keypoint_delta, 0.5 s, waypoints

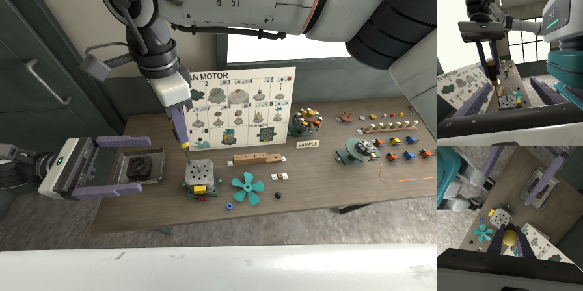R -97 300 256, 0 100 0, -52 0 86, 29. L -182 315 182, 99 6 11, 11 0 -99, 113. Base. Head -1 54. Camera 1353, 0 81 59, 100 0 0

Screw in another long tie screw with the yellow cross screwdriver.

R500487497492501532507501469 L500500500 B500500500
